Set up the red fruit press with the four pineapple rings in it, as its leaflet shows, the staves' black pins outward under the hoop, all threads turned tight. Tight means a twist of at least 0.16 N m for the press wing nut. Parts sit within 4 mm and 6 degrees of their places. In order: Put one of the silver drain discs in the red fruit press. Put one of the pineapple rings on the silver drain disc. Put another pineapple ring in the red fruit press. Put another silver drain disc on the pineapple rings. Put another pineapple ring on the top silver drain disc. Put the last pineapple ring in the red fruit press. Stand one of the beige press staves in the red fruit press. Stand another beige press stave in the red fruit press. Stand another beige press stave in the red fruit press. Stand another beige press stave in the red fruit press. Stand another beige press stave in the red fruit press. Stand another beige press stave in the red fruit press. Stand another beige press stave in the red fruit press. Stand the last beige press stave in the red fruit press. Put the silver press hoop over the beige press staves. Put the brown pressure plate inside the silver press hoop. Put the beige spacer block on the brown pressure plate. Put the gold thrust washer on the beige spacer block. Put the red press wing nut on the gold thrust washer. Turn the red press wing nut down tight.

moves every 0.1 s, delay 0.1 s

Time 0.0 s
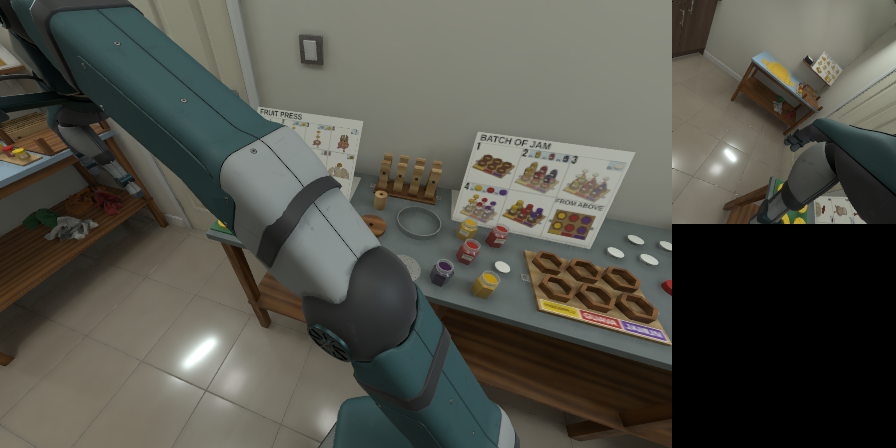C545 R416557335500600500416500554096t515488623i521606624m504606625e506552282 E512545

hold
Rm500498500
Ri498500500m500481499
Ri496500500m500456485
Ri495500500m501445462
Rm502459456
Ri498500500m502483469
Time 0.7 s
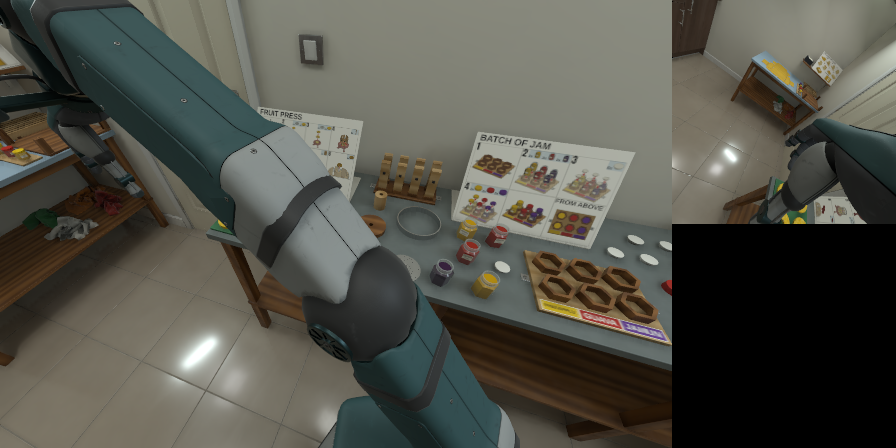C545 R416557335500600500416500554073t515488623i516605624m505548591e506552282 E512545

hold
Rm500499494
Rt500501500i499499500m500500496
R504503504500502500500t500511501i500489501m500500497
R510509510499504501500t500515501
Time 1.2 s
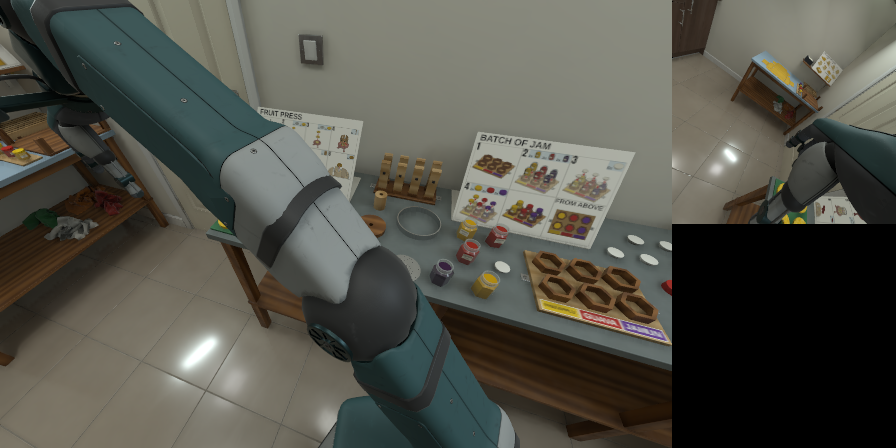C545 R417558336500600499417500555061t515494624i515598625m506544575e507552282 E512545

R519516518499508502500t500514498i500486495
R528524525498512503500t500511492i500487488
R537530531497515504500t500512484i500486483
R542534534497517505500t501510485i501489488
R545536535498517505500t501511490
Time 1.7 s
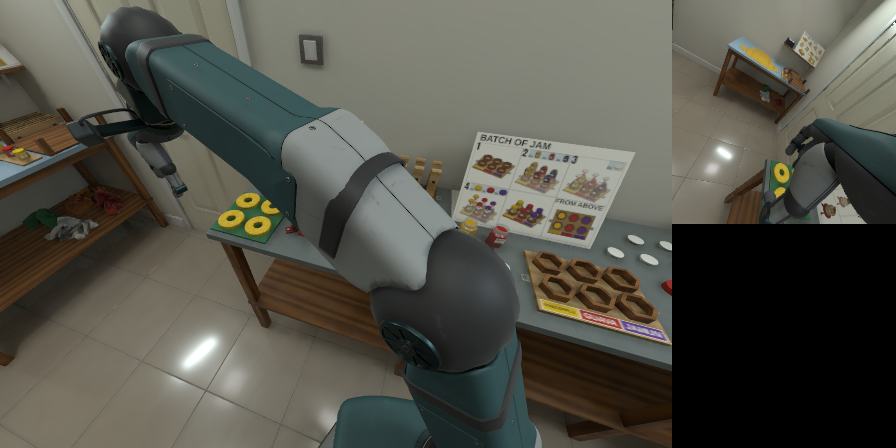C545 R433574351492600496433498575030t516515609i516576608m506544575e523542277 E512545

R547537534498517505500t500506499i501495498m500500498
R548536531497518505500t500502499i501497500m500500499
R549537529497518505500t500504498i501495499
R551537528498518505500t501512495i502489496m500500498
R552537526499518505500t500500499i500499500m500500501
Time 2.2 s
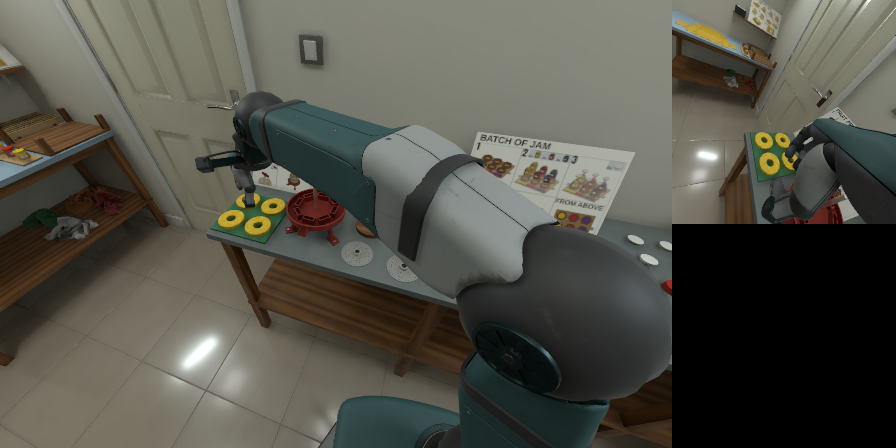C545 R455592365481598495459497591018t517523606i518569606m506544573e535538273 E512545

R553538524499518505500t500498501i499504502
R553538522498518505500
R554538519499518506500
R555538517499518506500i500501500
R555539514499518506500
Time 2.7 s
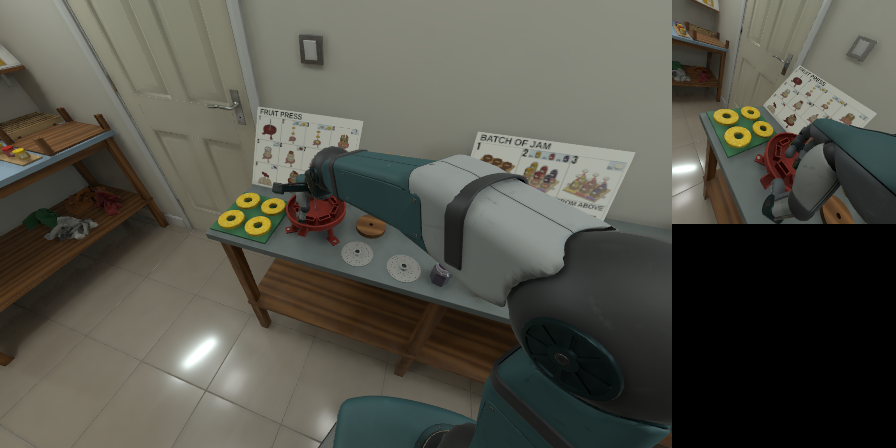C545 R482612375469595500492497600022t517522607i517572608m506544574e541537271 E512545

R555540512499518506500
R554542510500518506500
R551545508500517505500
R544547505500514504500
R536545503500512504500
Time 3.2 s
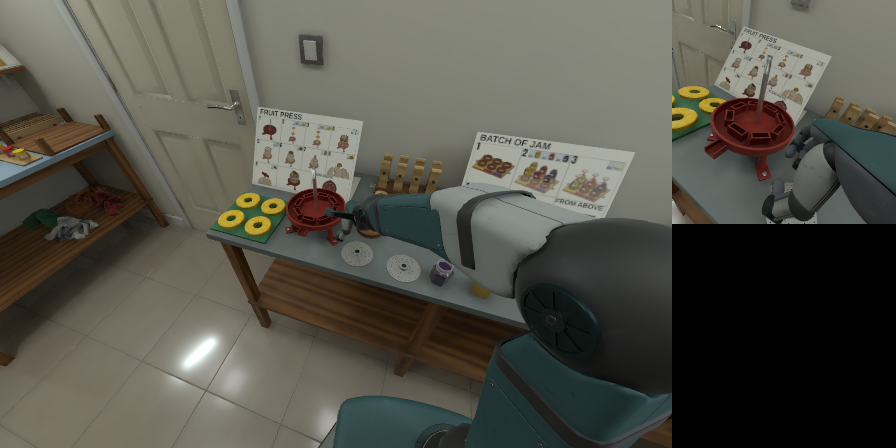C545 R507635379460591510523499597022t517522607i517573608m506544574e544538276 E512545

R527537502500509503500
R518525501500505501500
R511514500500503500500
R506506501
R503502501
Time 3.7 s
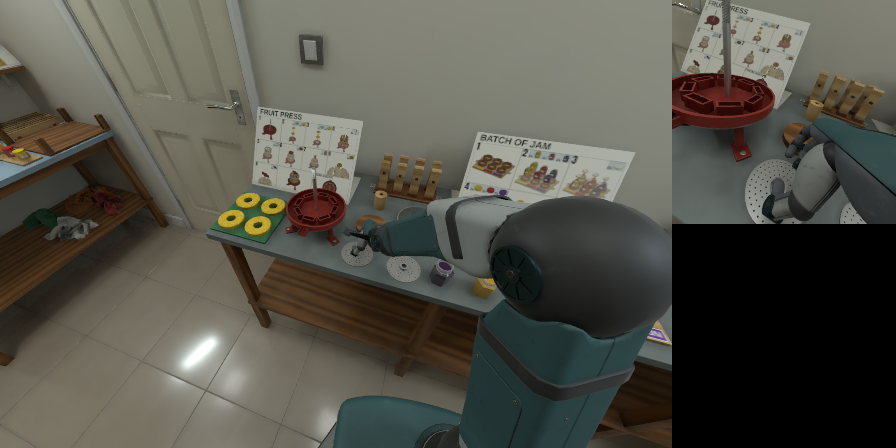C545 R515648380459590514532500595022t517522607i517573608m506544574e544540283 E512545

hold
hold
R501501500
R501508500
R500515501
R500519501
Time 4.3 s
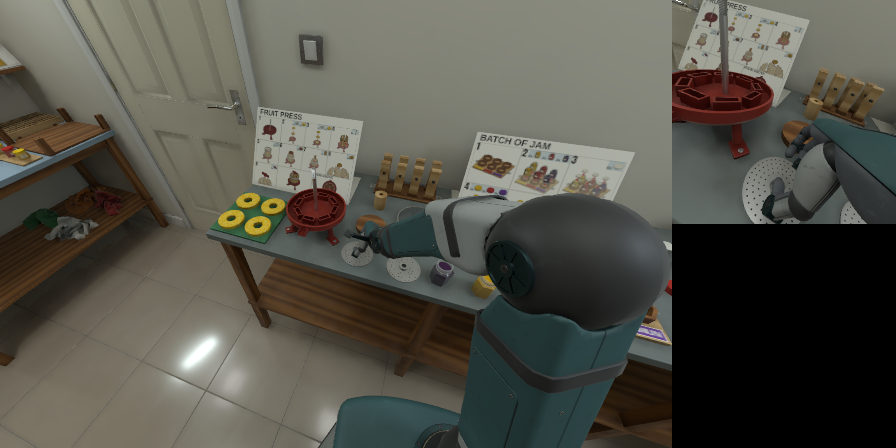C545 R516651380459590514532500595022t517522607i517573608m506544574e543541285 E512545

R501520500
R501517500
R501513500
R500507500
hold
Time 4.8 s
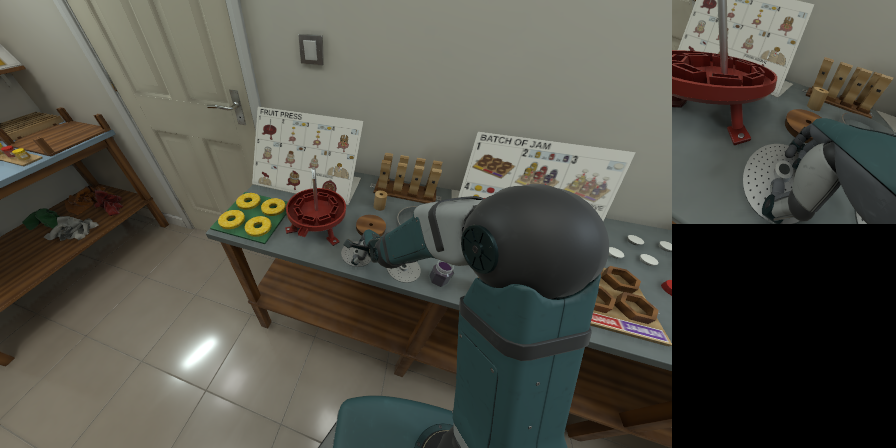C545 R516659380459590514532500595022t517522606i517573608m506544574e542544291 E512545

hold
Rt500505500i500495500
hold
Ri500495500
Ri500495500
Ri500495500
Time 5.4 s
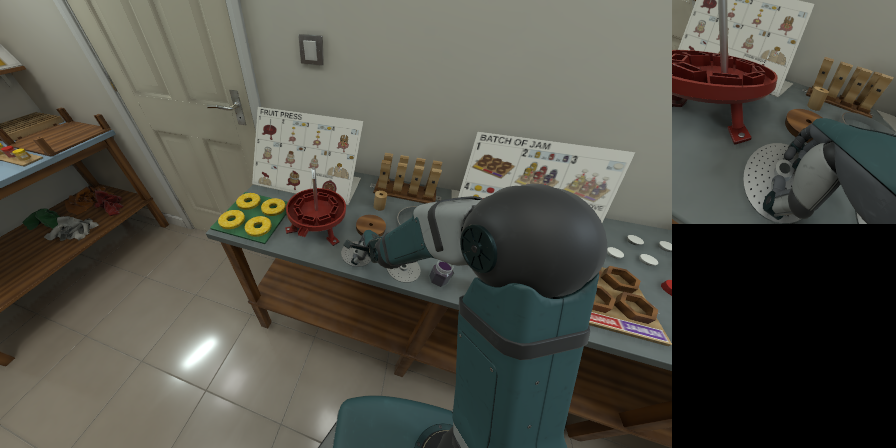C545 R516659380459590514532500595015t517526606i517567608m506544574e542544291 E512545

Rt500497500i501495500
Ri501495500
Ri501495500
Ri500495500
Rt500502500i500499499m500500499
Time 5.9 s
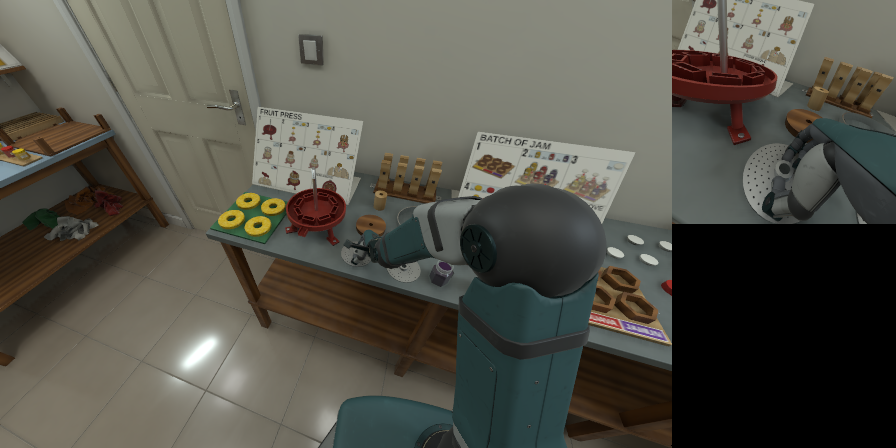C545 R516659381459590514532500595014t517523606i518560608m506544574e542544291 E512545

Rt500505500i500497498m500500497
Rt500508499i501495497
Rt500505499m500500497
Rt500506498i502492496m500500497
Rm500500497
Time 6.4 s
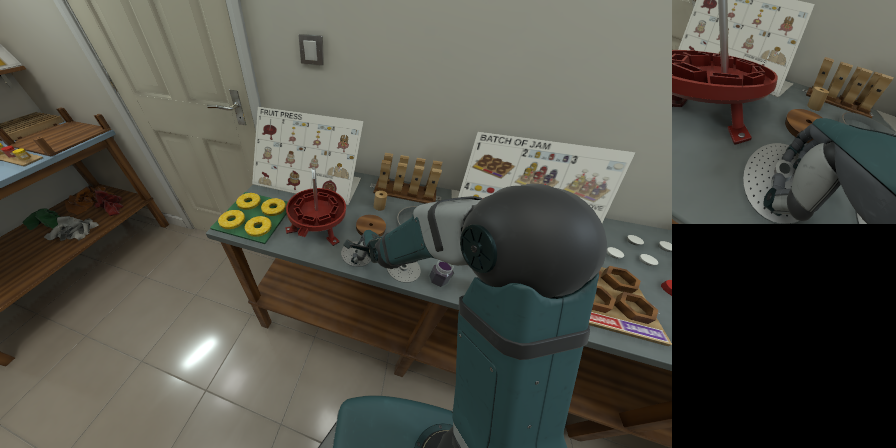C545 R516659380459590514532500595010t518528607i519561608m506544570e542544291 E512545

Rm500500497
hold
R500495501m500500497
R500486501
R498471503t498503498m500500497
R495458506501499500500
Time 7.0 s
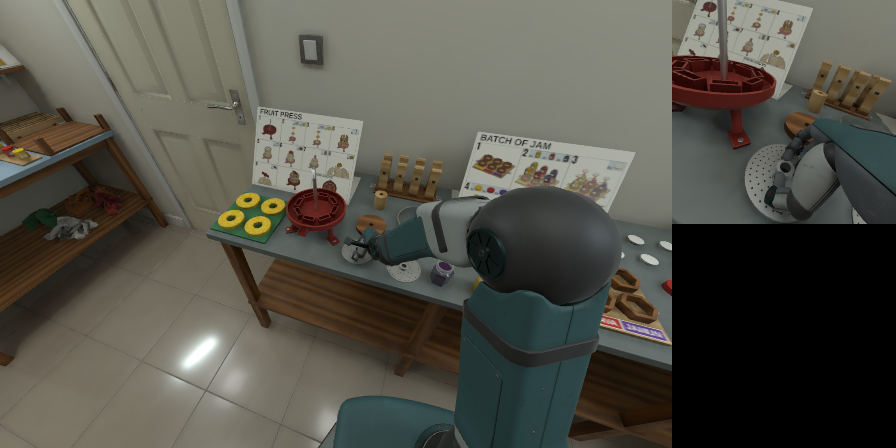C545 R515650381459590514532499595003t517531605i520554604m506544565e543542287 E512545

R491449511t500505498i500495499m500501498
R487443516500498500500t501505499m500501498
R487452515t500503502i499500504m500499510
R492476508500499500500t500503502i500499503m500499511
Rt500503502
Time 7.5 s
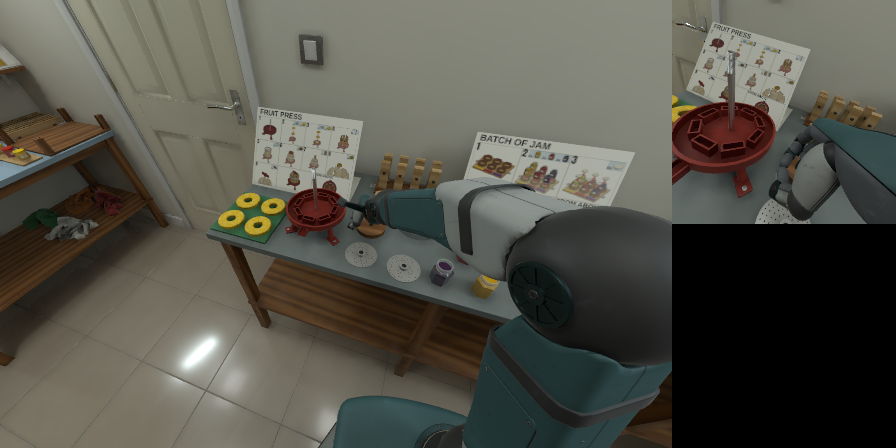C545 R511629387458590514529499596000t517537606i519552607m506543573e544538278 E512545

Rt500504501
R500500500t500500501i499504500
R502504498t499487500i497518500
R505511496500501500500t498483500i497520500
R509519492t499486500
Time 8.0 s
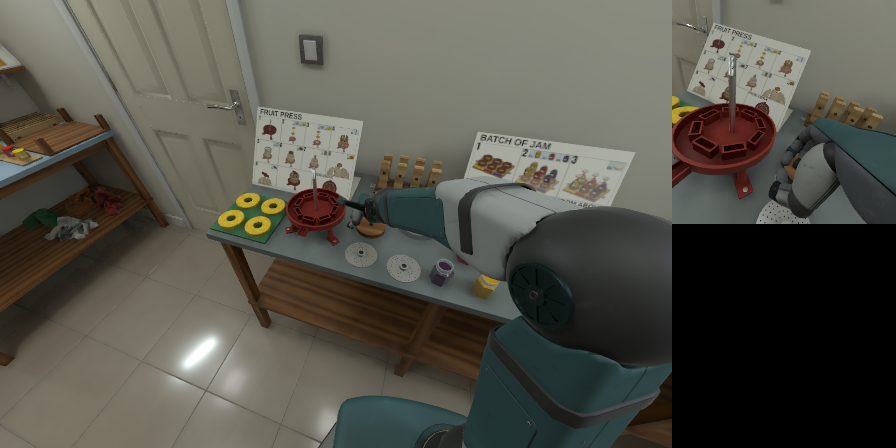C545 R512631386458590514530499595012t517528607i517566608m506544574e544538278 E512545

R512527489500502500500
R513530488500502500500i500502500
R513530488500502500500
R510523490500502500500t500500499
R507516493
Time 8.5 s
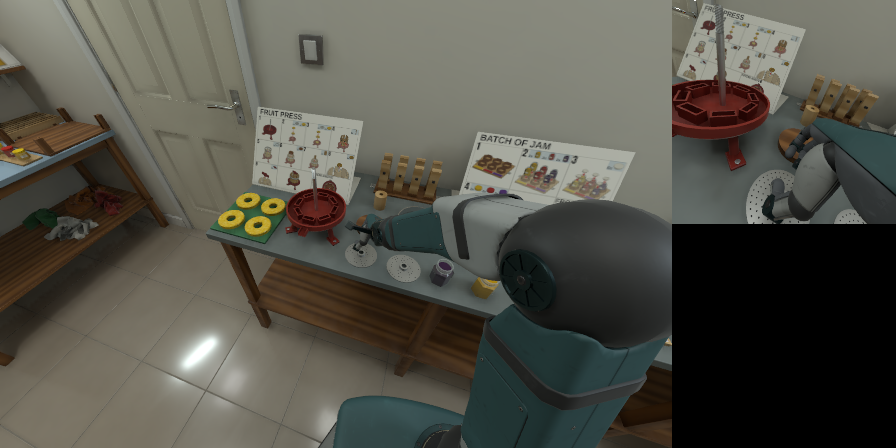C545 R518646381459590516533499594021t516522607i517572608m506544574e544539281 E512545

R504509496499501500500
R503504498
hold
hold
hold
R500508500
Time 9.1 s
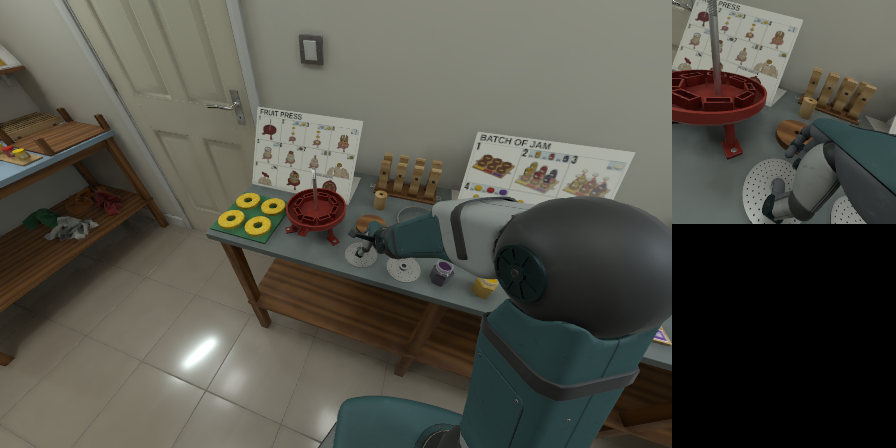C545 R519648379459590515534500594021t516522606i517572608m506544574e544540282 E512545

R500515500
R500519500
R500519499
R500516499
R500512500
